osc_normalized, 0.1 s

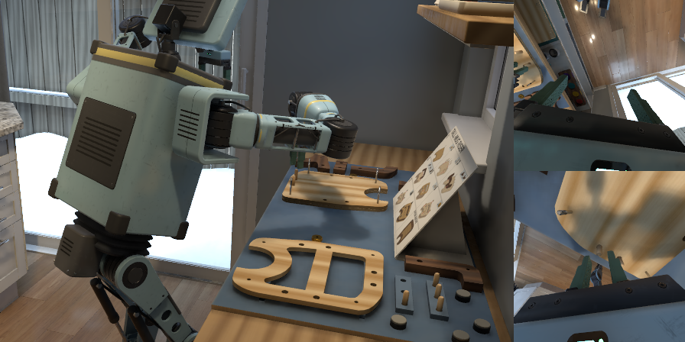R 503 -159 90, 0 0 -100, -25 -97 0, 30. L 404 154 313, 0 0 -100, 0 100 0, 110. Base. Camera -834 -1192 638, 70 63 -33, 68 -73 5

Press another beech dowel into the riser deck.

[0.000, 0.001, -0.007, 0.000, 0.000, 0.000, 0.85, 0.000, 0.000, 0.000, 0.000, 0.000, 0.000, -1.00, 0.000, 0.000, 0.000]
